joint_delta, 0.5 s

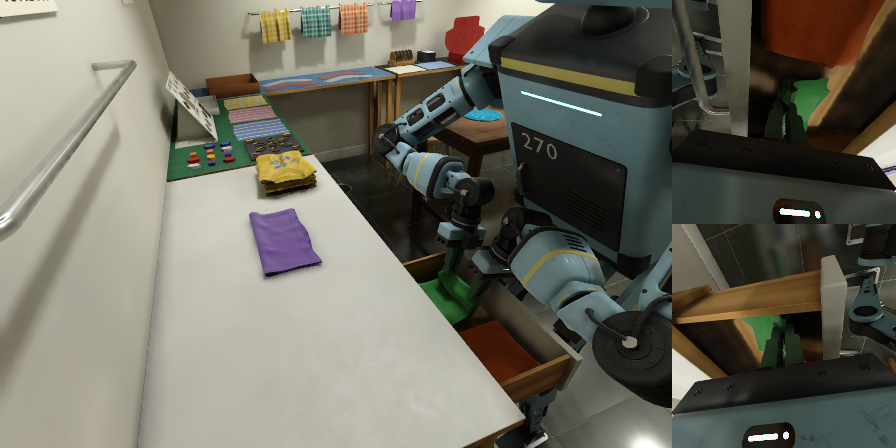R joints 73 33 -105 133 21 -85 16, 267 -75 734, 28 15 -95, -96 1 -28, 6. L joints 72 21 -104 127 23 -90 19, 263 19 735, 28 -15 -95, 96 1 28, 6. Torso joints 426. Base. Camera 737 472 1349, -24 -79 -56, -94 33 -5

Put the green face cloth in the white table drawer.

R495503515459576548472498 L489511519463569552471498 B500500500
